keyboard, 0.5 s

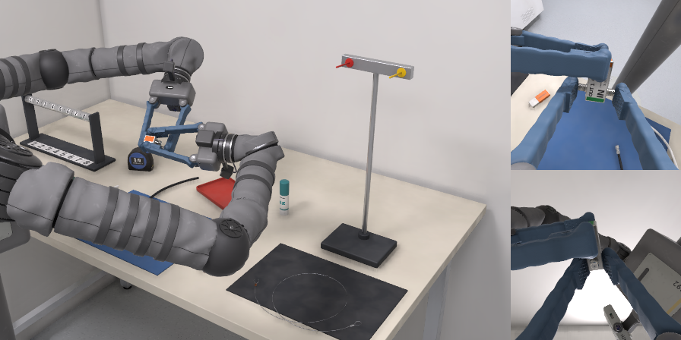R -234 601 1313, -96 1 27, -21 60 -77, 17. L -232 628 1345, -22 61 -76, -96 0 27, 46. Camera 886, -1 46 89, 100 1 0

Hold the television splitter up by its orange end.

R> x17 L> z15
